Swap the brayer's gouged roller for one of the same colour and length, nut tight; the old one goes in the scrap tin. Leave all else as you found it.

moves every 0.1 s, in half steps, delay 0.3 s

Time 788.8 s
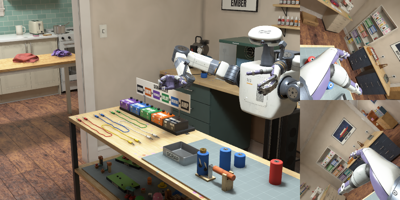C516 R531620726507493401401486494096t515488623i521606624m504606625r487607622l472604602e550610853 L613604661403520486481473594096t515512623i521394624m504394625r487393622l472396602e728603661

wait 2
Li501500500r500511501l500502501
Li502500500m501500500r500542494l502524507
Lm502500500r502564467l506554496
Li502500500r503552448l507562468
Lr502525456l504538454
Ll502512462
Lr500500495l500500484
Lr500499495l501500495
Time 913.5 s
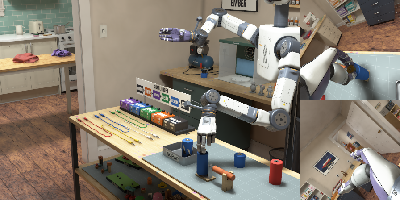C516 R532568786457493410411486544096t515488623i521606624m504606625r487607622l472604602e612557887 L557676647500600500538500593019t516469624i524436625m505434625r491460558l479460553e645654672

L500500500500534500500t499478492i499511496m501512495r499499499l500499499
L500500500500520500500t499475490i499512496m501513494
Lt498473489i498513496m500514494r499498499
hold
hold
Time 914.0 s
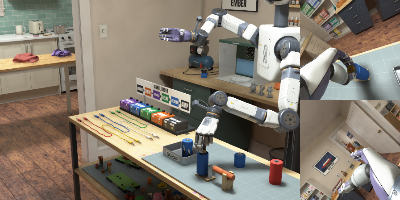C516 R532568786457493410411486544096t515488623i521606624m504606625r487607622l472604602e612557887 L558676647500600499560500580018t518469624i524436625m506435625r490458556l478458551e652653667

L500500500501514502500t497473489
L500500500501530502500
L500500500500538500500
L500500500500540500500
L500500500500540500500
L500500500500540500500t495473489m501514494
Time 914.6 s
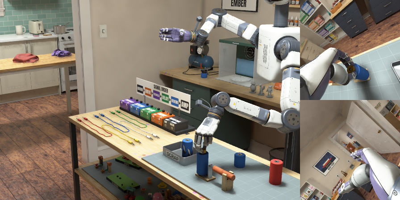C516 R532568786457493410411486544096t515488623i521606624m504606625r487607622l472604602e612557887 L558676647500600500572500570018t518468624i524437625m505435625r490457556l478458551e655652664

L500500500500536500500
L500500500500532500500t493474488
L500500500500528500500
L500500500500526500500t491474488
L500500500502518499500
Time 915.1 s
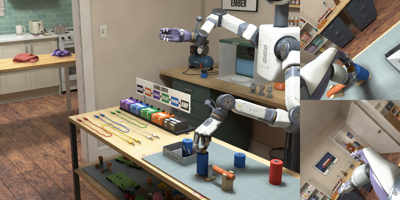C516 R532568786457493410411486544096t515488623i521606624m504606625r487607622l472604602e612557887 L558676647500600500589500545017t520468624i524437625m505435625r490457556l478458551e660648658

L500500500502510499500
Lt490474489
hold
Lt489474489
L499500498500498500500t494487495i499505498m501508497
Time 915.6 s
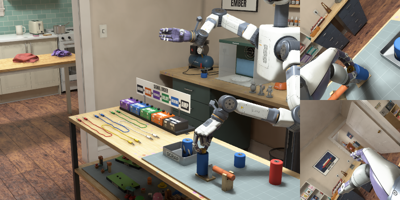C516 R532568786457493410411486544096t515488623i521606624m504606625r487607622l472604602e612557887 L558676648500600500594500534017t520468623i524437625m505435625r490457556l478458551e661646655

L500500496500492500500t504501500i501496501m499502500
L502498495500490500500t504503500i501494501m499500499
L503494496t504505500i500492501m499498499
L502484499t501502500i500496500m500500499
L503472501t500503500i500496500m500498500
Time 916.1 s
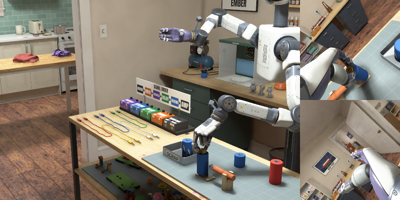C516 R532568786457493410411486544096t515488623i521606624m504606625r487607622l472604602e612557887 L558675648500600500593500537019t518469623i524438625m505432626r490457556l478458551e661647656

L510458506t498515501i500488501m500489501r500502504l501502502e502486483
L521446514t497514501m501490501r500501504l501502505
L534438521t496511501i500491500m501492500r500502507l500501504
L545436526l500501503
L551438527r500500503l500500502
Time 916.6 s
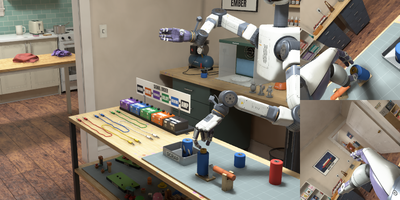C516 R532568786457493410411486544096t515488623i521606624m504606625r487607622l472604602e612557887 L560666649500600500592500538046t518484624i524423626m505422626r490459560l479460554e661645653

L548444526i500499500r500500502
L540454524r500500502l501500502
L529466516r500500502
L516480509r500500502l500500502
L506492503l500500502
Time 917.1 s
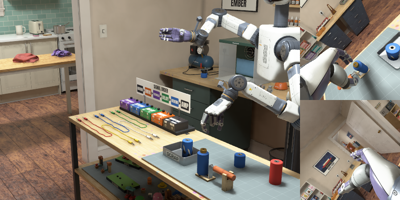C516 R532568786457493410411486544096t515488623i521606624m504606625r487607622l472604602e612557887 L572652655500600500592500538051t515486625i524421625m506421625r490460565l479461558e666642650

hold
L500500500
hold
hold
hold
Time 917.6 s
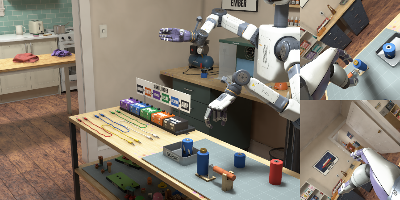C516 R532568786457493410411486544096t515488623i521606624m504606625r487607622l472604602e612557887 L573651656500600500592500538051t515486625i524421625m506421625r490459566l478461560e667642650

hold
hold
hold
hold
hold
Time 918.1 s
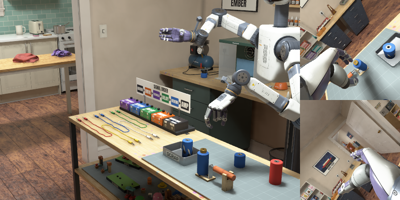C516 R532568786457493410411486544096t515488623i521606624m504606625r487607622l472604602e612557887 L573651656500600500592500538051t515486625i524421625m506421625r490459566l478461560e667642650

done
